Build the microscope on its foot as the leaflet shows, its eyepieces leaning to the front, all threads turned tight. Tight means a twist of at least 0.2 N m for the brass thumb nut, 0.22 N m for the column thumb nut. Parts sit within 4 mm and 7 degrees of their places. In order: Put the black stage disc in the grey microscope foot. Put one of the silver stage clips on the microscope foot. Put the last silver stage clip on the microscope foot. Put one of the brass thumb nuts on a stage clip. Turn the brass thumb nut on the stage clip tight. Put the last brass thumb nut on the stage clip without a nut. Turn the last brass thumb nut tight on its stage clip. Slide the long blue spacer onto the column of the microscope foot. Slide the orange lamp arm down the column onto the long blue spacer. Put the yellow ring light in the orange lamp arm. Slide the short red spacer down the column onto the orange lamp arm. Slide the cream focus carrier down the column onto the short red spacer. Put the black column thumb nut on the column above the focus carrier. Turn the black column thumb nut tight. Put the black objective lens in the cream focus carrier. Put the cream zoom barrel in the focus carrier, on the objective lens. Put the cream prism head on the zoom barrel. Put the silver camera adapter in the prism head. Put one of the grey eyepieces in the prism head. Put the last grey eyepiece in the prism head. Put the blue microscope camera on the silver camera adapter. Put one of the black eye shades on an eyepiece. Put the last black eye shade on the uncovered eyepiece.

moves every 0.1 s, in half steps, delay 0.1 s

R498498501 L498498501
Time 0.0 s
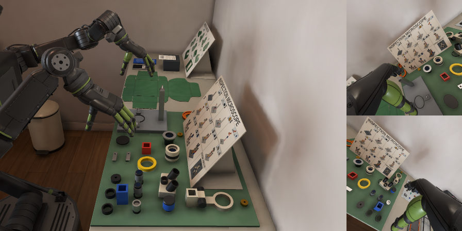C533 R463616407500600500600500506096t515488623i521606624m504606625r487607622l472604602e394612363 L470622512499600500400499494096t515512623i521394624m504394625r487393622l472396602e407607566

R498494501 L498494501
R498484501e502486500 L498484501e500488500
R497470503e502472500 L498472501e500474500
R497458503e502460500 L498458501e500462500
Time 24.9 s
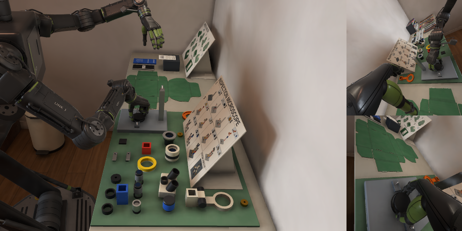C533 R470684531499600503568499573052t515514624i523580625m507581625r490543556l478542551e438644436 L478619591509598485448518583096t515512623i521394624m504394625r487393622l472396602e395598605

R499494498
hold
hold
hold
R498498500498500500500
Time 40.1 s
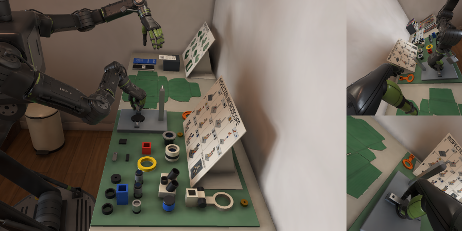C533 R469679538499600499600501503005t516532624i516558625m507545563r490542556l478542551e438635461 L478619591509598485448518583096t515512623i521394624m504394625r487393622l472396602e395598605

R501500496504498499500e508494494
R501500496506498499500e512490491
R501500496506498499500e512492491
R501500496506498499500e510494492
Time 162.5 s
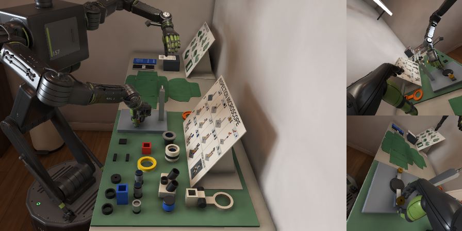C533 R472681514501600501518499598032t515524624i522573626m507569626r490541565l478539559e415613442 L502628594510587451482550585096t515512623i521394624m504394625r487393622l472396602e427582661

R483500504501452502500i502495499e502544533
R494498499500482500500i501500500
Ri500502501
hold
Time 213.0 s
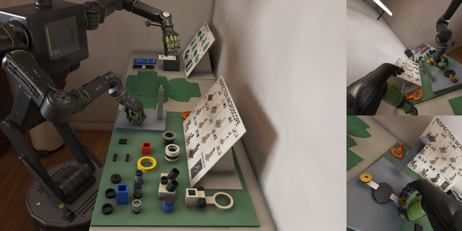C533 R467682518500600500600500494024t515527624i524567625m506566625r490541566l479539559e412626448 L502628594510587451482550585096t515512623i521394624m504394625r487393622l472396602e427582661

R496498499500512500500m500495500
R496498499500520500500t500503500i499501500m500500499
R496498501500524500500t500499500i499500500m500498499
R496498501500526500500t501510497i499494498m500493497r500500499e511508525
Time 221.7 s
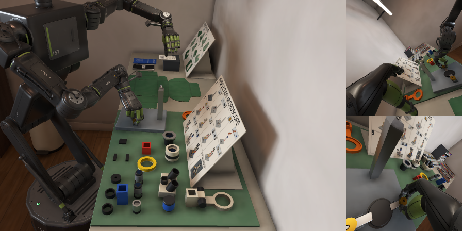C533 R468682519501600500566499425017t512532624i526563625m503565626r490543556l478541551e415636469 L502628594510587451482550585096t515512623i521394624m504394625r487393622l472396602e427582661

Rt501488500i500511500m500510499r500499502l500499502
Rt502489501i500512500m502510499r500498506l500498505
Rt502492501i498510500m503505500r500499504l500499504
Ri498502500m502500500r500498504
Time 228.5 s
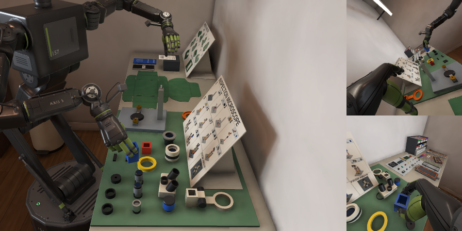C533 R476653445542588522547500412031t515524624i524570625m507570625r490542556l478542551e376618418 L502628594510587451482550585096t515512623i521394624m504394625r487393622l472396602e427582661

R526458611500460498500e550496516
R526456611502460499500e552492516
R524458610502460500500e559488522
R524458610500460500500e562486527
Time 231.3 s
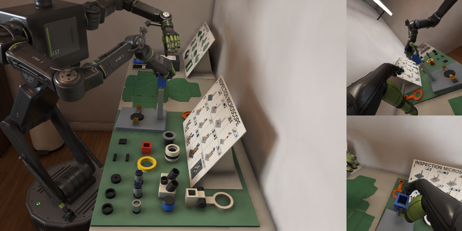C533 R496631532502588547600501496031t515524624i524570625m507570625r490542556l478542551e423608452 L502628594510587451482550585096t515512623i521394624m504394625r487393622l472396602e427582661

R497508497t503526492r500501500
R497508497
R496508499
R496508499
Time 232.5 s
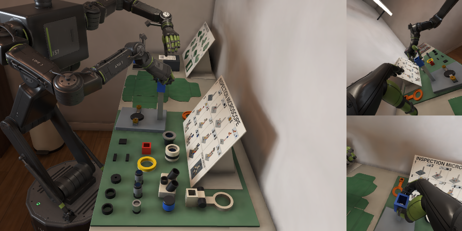C533 R496638532501588547600501496031t516524624i524570625m507570625r490543556l478542551e422611452 L502628594510587451482550585096t515512623i521394624m504394625r487393622l472396602e427582661

hold
R498506500
R498524500
R499540498
R499544498
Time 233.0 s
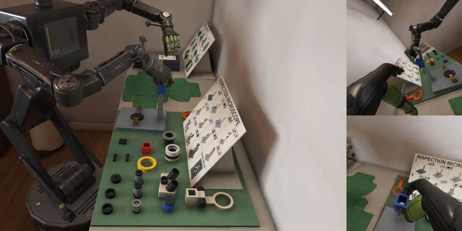C533 R496644532501588547600501496031t516524624i524570625m507570625r490543556l478542551e421614452 L502628594510587451482550585096t515512623i521394624m504394625r487393622l472396602e427582661

R500544500
R500546502
R500546502
R498546500
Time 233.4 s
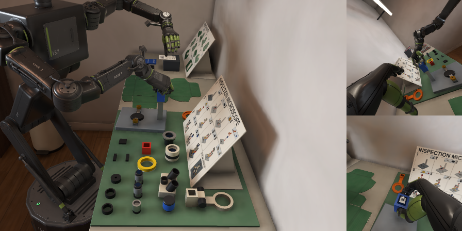C533 R496652532501588547600501496031t515523624i524569625m507569625r490543556l478542551e419620453 L502628594510587451482550585096t515512623i521394624m504394625r487393622l472396602e427582661

R498544500
R498546501
R498544501
R498544501
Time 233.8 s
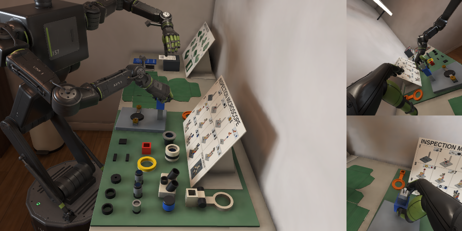C533 R496662532501588547600501496031t515523624i524569625m507569625r490543556l478542551e417625455 L502628594510587451482550585096t515512623i521394624m504394625r487393622l472396602e427582661

R498544501
R498542501
R498536501
R498528501
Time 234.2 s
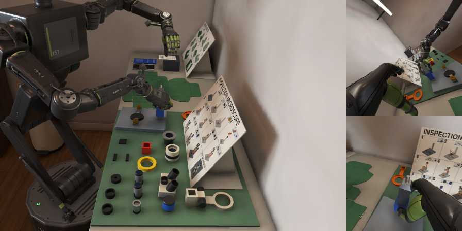C533 R496673532501588547600501496031t515523624i524569625m507569625r490543556l478542551e415629457 L502628594510587451482550585096t515512623i521394624m504394625r487393622l472396602e427582661

R498520501
R498516500
R498510501
hold
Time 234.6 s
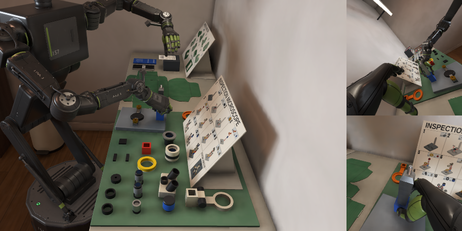C533 R496676532502588547600501496031t515523624i524569625m507569625r490543556l478542551e414631457 L502628594510587451482550585096t515512623i521394624m504394625r487393622l472396602e427582661

hold
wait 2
L501498496501500502500
L505496489503502507500
L510496482504504511500e530516493
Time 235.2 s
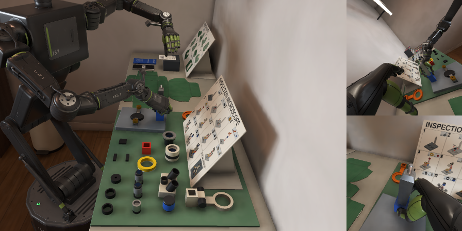C533 R496676532502588547600501495031t515523624i524569625m507569625r490543556l478542551e414631458 L502628594509587452482549585096t515512623i521394624m504394625r487393622l472396602e429582661

L518494477507504514500e537522490
L525490473510502517500e544522488
L530486468514498520500e554516480
L537480465518496521500e562512473
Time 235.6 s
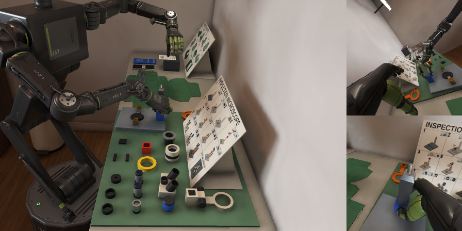C533 R496676532502588547600501496031t515523624i524569625m507569625r490543556l478542551e414631458 L506627589497590457478541588096t515512623i521394624m504394625r487393622l472396602e438586658

R498498500 L544472463520492521500
L550464462524486520500
Re501500504 L554456461527478518500e568492456
L556444462527472517500e564482453
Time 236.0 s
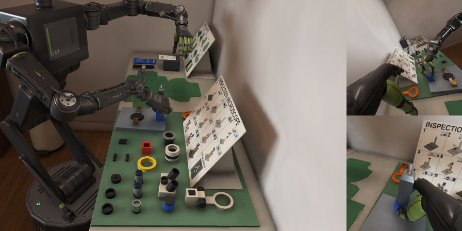C533 R496676532502588547600501496031t515523624i524569625m507569625r490543556l478542551e414631457 L518621581484595474464519591096t515512623i521394624m504394625r487393622l472396602e453587649

L556432464524468512500e558474452
L553432467523464507500e550466452
L550426472520462503500
L540426477516464502500
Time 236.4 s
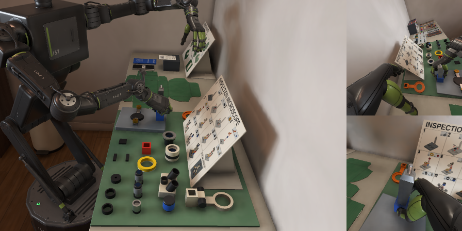C533 R496676532502588547600501496031t515523624i524569625m507569625r490543556l478542551e414631457 L530607574483598486441501580096t515512623i521394624m504394625r487393622l472396602e464580639

L534432479513466499500
L526442484509470498500
L517456488505478497500
L508472494503488497500
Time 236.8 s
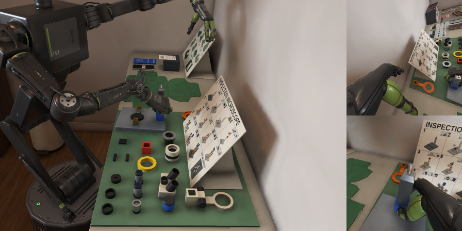C533 R496676532502588547600501496031t515523624i524569625m507569625r490543556l478542551e414631457 L537595571486598490425496566096t515512623i521394624m504394625r487393622l472396602e469574632

L501486496500496498500
hold
L496498499500500500500
hold
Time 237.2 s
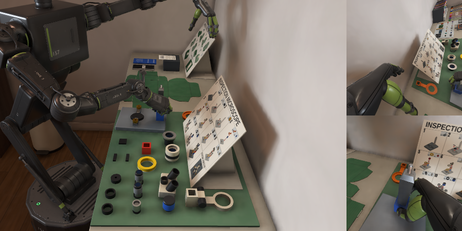C533 R496676532502588547600501496031t515523624i524569625m507569625r490543556l478542551e414631457 L537593570487599490423497564096t515512623i521394624m504394625r487393622l472396602e469573632

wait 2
Li501500500m501500500r500516501l500505502
Rt503528491i498488497m499488496 Li502500500r500544493l502529507
Lm502500500r502563465l506558492
Li502500500r503549448l507559464
Lr502521456l505535455
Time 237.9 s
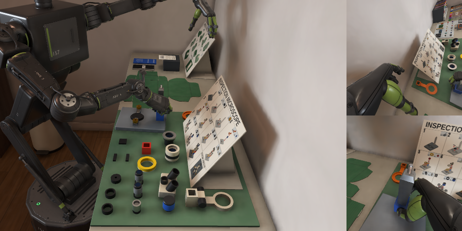C533 R496676532502588547600501496031t515523624i523569625m506570625r490543556l478542551e414631457 L537593570487599490423497564096t515512623i523394624m505394625r488450603l475441604e469573632

Lr501504479l501509468
Lr500500496l500500488
Rt502524493i499489497m500489496 L499500498t500497501i500504501m500504500r500500496l500499494
Rt501510498i500495499m500495499 L504518493498494501500t500488501i500515501m500512500r500500496
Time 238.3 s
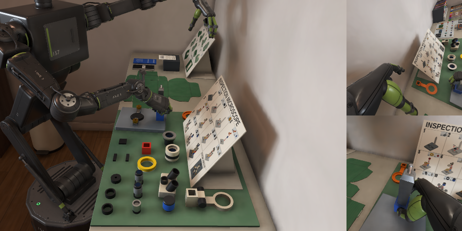C533 R496676532502588547600501496031t514523624i523569625m506570625r490543556l478542551e414631457 L537594570487599490423497564096t515512623i524395625m506394625r490460570l478462563e469573632

Rt500499500i500501500m500501500 L511544486495484505500m500512500
Rt500497500i500503500m500503500 L521576480492476508500t500487500i500511500m500512500
Rt500496500i500505500m500505500 L528598476488470509500t500489500i500511500m500512500
Rt500491500i500510500m500510500r500498503l501498502 L532612470485468511500t500487500i500510500m500512500e507528496
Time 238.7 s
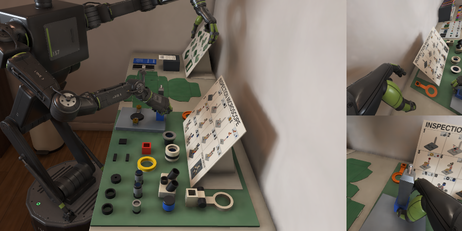C533 R496676532502588547600501495036t514520624i524571625m507572625r490543556l478542551e414631457 L541606567484597483416495554074t515498624i524410626m506408625r490460566l478461560e470578632

Rt501492500i500507500m500507500r500497504l500499502 L532614468486468509500t500493500i500504500m500506500
R498498500t501495500r500498506l500499504 L532614468488468507500t500495500i500503500m500505500
Rt500499500l500499503 L532616468488470507500m500501500
R496482491t500501500r500500503l501498504 L532616468487472505500t501486499i499509499m500507499r500500498l501500498
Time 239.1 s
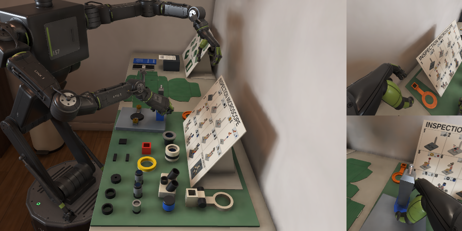C533 R496676532502588547600501495052t515513624i524579625m507579625r490540561l478541554e414631458 L549631560482594470406493533056t515489624i524418626m506418625r490460566l478461560e474585628

R497460479r500500502l501498503 L532616468487470505500t500496500i500502500m500502500r500500499l501500500e526536459
R497446470r500500502l501499504 L530616468485470505500t500501500i500499500r500499500e525540454
R496442466500498500500r500500502l500500502 L530614468485470503500r500500501e524550448
R494448455499486494500r500500502l500500502 L527612471487470503500e521554443
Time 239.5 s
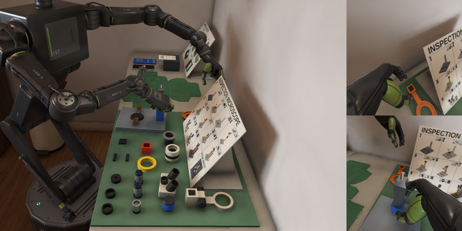C533 R496667526502588547600501496051t515514624i524579625m507579625r490540564l479539559e414627452 L557660552487589456401490510050t515485624i524420626m506420625r490460566l479461560e479594618

R493454441499474485500r500500502 L527602473487474501500e518556439
R490464428501462480500 L517582481492482500500
R487470423502452476500e470462435 L507556489496490499500
R488472421502452474500e471468446 L501530496
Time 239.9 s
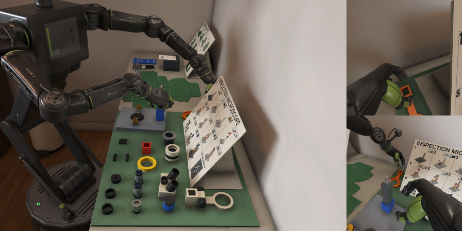C533 R495659514502588547598489517051t515514624i524579625m507579625r490540566l478539560e408620438 L561677548492585449401489498052t515487624i524420625m506420625r490460566l479461560e481603609

R489472425503456476500
R490472428505456477500e474524490 L498498500
R488472421508450475500e481546512
R485472412511446472500
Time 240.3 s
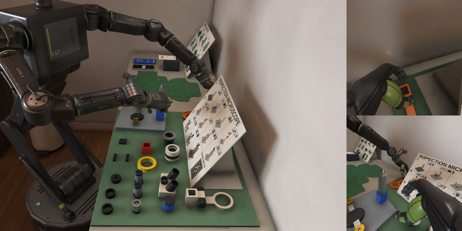C533 R493654498502587549584472547051t515514624i524579625m507579625r490540566l478539560e402623435 L561680548493585448401490497052t515487624i524420625m506420625r490460566l479461560e481605608

R487472415515448473500 L498496500500498500500
R489474425514452476500
R490478444510464482500 L496496499
R492484463507474487500
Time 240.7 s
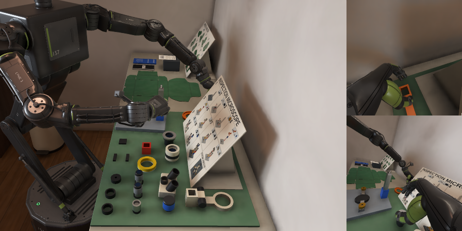C533 R491648479498582558553452570051t515514624i524579625m507579625r490540566l478539560e407622438 L562680548493585448401490496052t515487624i524420625m506420625r490460566l479461560e481605608

R494492482
R495496495
R496498499498498500500
R496498499
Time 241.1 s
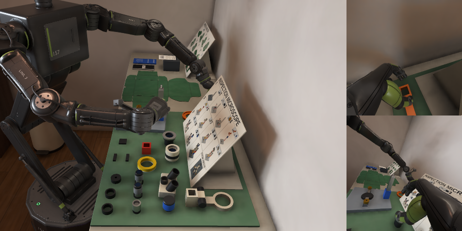C533 R490647477497581558548450572051t515514624i524579625m507579625r490540566l478539560e409620440 L562680548493585448401490496052t515487624i524420625m506420625r490460566l479461560e481605608

R496498499500500500500
R496498499
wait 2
L497494497
hold
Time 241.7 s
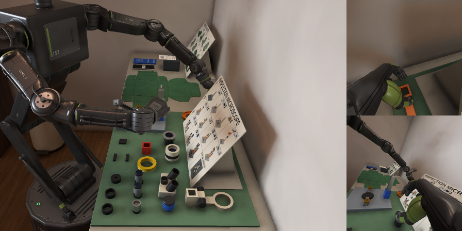C533 R490647477497581558548450572051t515514624i524579625m507579625r490540566l478539560e409620440 L562680548493585448401490496052t515487624i524420625m506420625r490460566l479461560e481605608

hold
hold
L493516504
L491536510
L494544507
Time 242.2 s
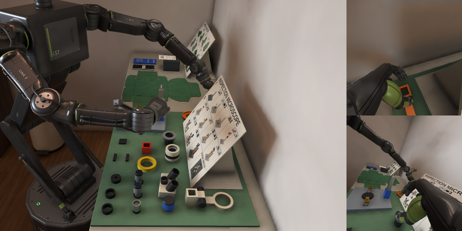C533 R490647477497581558548450572051t515514624i524579625m507579625r490540566l478539560e409620440 L561684549493585448401490496052t515487624i524420625m506420625r490460566l479461560e480607607

L496536501
L496520499500500500500
hold
hold
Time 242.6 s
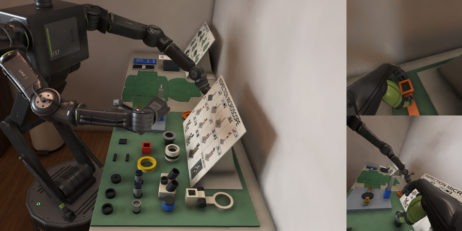C533 R490647477497581558548450572051t515514624i524579625m507579625r490540566l478539560e409620440 L561689549493585448401489496052t515487624i524420625m506420625r490460566l479461560e480612605

Lt500493500i500506500m500506500
L496496499t500487500i500512500m500512500
Li500512500m500512500
Lm500507500
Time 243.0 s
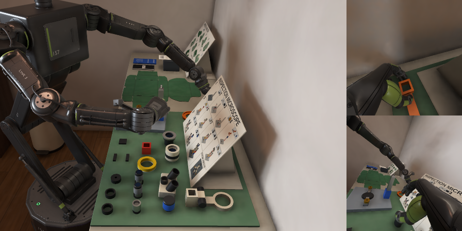C533 R490647477497581558548450572051t515514624i524579625m507579625r490540566l478539560e409620440 L561689549493585448401489496034t516478625i524429626m506429626r490460566l479461560e480611605

Lt500494498i500502499m500503498r500500499l500500499
Lt501483496i499505498m500506497r500500497l500500497
Lt502473492i499510497m500511495
Lt501475493r500500497
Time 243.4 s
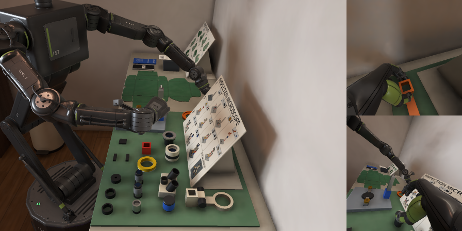C533 R490647477497581558548450572051t515514624i524579625m507579625r490540566l478539560e409620440 L561689549493585448401489496032t516477624i524430625m506429625r490460564l479461558e480611605

Lt501474492i499513497m500514495r500500497l501499498
Lt501478493i498512497m499513496l501499498
Lt501479494i498511497m499512496r500500497l501499498
Lr500500497l500500498
Ll500500498
L496492499i499510498r500499497l500500498
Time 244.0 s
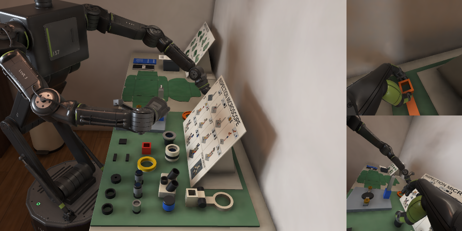C533 R490647477497581558548450572051t515514624i524579625m507579625r490540566l478539560e409620440 L561689549493585448401489496032t516477624i523430625m506429625r490460559l479460554e480611605

L496470499
R493496496500502500500 L494444499500502500500l500499498
R476486480497510495500 L482426498500512500500t502477493i499511497r499499499
R456476459492520490500 L464420498500524500500m500512496e494460544
